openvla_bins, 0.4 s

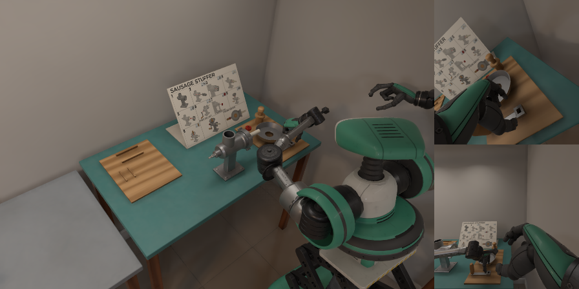R 639 -176 1303, -82 41 41, -30 -90 31, 50, tips 15 14 125, 24 79 125, 6 79 125, -10 40 66, -22 39 60. L 360 -40 1563, -2 73 68, 62 54 -57, 31, tips 15 -15 125, 15 -78 125, 6 -43 75, -10 -40 66, -22 -39 60. Base. Camera 1070, 4 -74 -67

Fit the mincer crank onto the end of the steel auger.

128 128 128 128 128 128 133 128 128 128 128 128 128 128 128 128 128 128 128 128 128 128 130 132 136 123 123 130 81 128 128 128 128 128 128 128 128 128 128 128 128 128 128 128 128 128 128
